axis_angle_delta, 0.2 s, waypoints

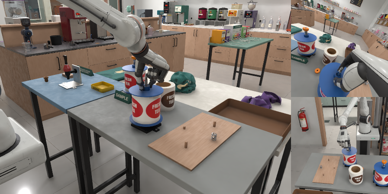R 613 -170 198, 8 26 -96, 98 -17 3, 11, tips 22 45 176, 22 89 178, 10 64 89, -14 61 80, -31 60 72. Camera -44 -753 507, 69 62 -38, 67 -75 0

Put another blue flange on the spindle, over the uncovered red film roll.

position: 0.0 0.0 -0.2; rotation: 0.01 0.03 1.00 1.5; gripper: 0.0; thumb: 0.1 0.5 -0.1; index: 0.1 -0.5 -0.1; middle: 0.0 0.0 0.0; ring: 0.0 0.0 -0.1; little: 0.1 0.0 0.0
